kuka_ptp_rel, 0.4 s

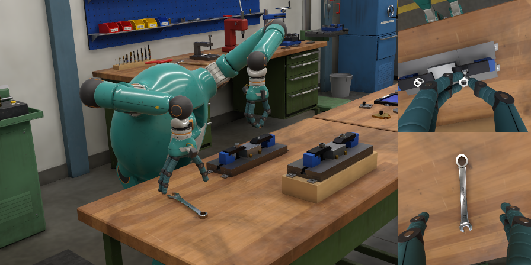R joints 125 90 -100 92 107 -83 130, 524 -398 75, -1 -1 -100, -26 -97 1, 126, tips 0 -75 145, 12 74 147, -12 74 147. L joints 153 59 -109 113 -58 72 146, 427 87 135, 0 0 -100, 28 96 0, 8, tips 0 14 145, 12 -11 147, -12 -12 147. Torso joints 384. Base. Camera 1601 -1388 665, -68 67 -28, 71 70 -5

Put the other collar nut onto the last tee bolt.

R: PTP_REL {A1 -0.02, A2 0.02, A3 -0.01, A4 -0.03, A5 0.01, A6 0.02, A7 -0.06}
R: GRIP(125.5)
L: PTP_REL {A1 -2.45, A2 1.23, A3 -0.25, A4 0.92, A5 -0.75, A6 -2.74, A7 -0.81}
L: GRIP(0.0)
